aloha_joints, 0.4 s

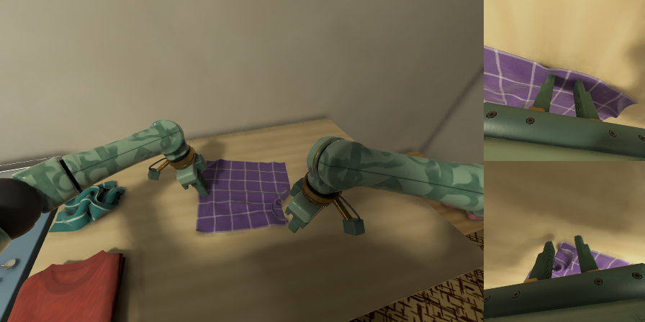R joints 86 41 -84 117 106 -103 65, 461 -135 847, 9 9 -99, -67 74 1, 33. L joints 82 27 -79 72 108 -85 -13, 610 117 796, 6 -30 -95, 98 20 0, 31. Torso joints 240. Base. Head 0 42. Camera 192 0 1281, 74 0 -67, 0 -100 0
[1.434, 0.468, -1.381, 1.249, 1.885, -1.480, -0.221, 0.28, 1.508, 0.718, -1.462, 2.044, 1.850, -1.795, 1.142, 0.30, 0.240, 0.000, 0.000, 0.000, 0.001, 0.732]

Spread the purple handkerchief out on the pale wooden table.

[1.431, 0.466, -1.381, 1.244, 1.882, -1.477, -0.224, 0.28, 1.591, 0.654, -1.510, 1.989, 1.912, -1.823, 1.438, 0.41, 0.240, 0.000, 0.000, 0.000, 0.001, 0.733]
